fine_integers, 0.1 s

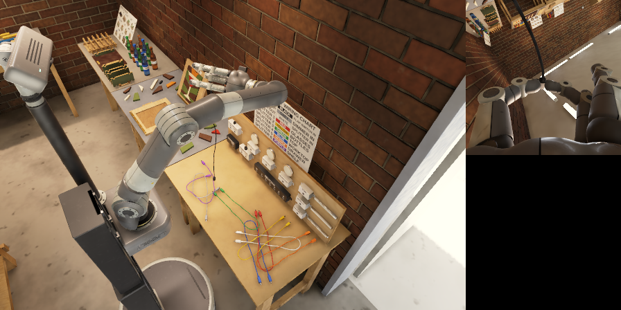R 519 186 1621, -42 91 -4, -79 -35 50, 6, tips 0 -17 158, 30 98 176, 0 12 160, -30 95 177. Base. Camera 19 -713 2280, 38 56 -74, 83 -56 0
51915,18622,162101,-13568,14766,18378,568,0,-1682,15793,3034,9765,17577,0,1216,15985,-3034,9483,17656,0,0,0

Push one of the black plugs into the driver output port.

51256,14631,157259,-13593,15138,18045,0,0,-25,14772,3034,9760,17581,0,-1302,14321,-3034,9454,17669,11,0,-2
